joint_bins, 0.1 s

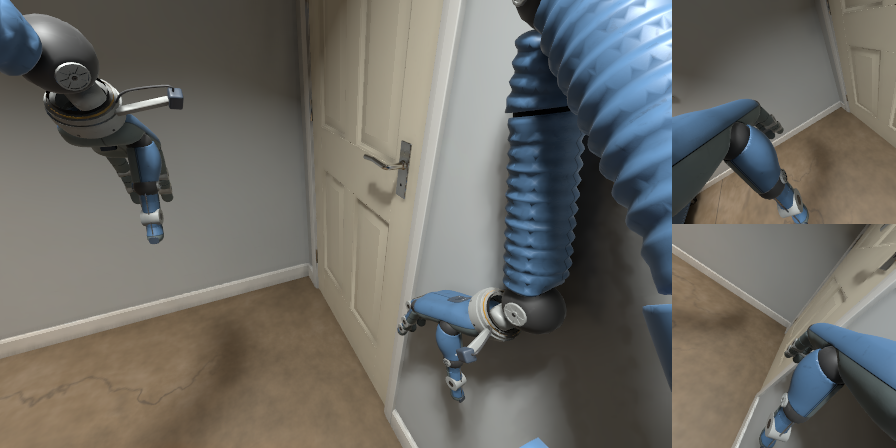R joints 134 14 -24 144 -29 51 3, 431 -417 662, 0 0 -100, 100 0 0, 154, tips 26 -17 196, 37 167 199, 7 168 200, -22 168 194. L joints 147 8 34 94 115 39 -117, 749 80 992, 0 0 -100, -100 0 0, 154, tips 26 17 196, 37 -167 198, 7 -168 200, -22 -169 194. Torso joints 83. Head -23 29. Camera 102 -38 1273, 80 -35 -50, -40 -92 0

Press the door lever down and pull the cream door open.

129 128 128 128 128 128 128 255 128 128 128 128 128 128 128 128 128 128 128 128 128 128 128 128 128 129 127 255 128 128 128 128 128 128 128 128 128 128 128 128 127 128 128
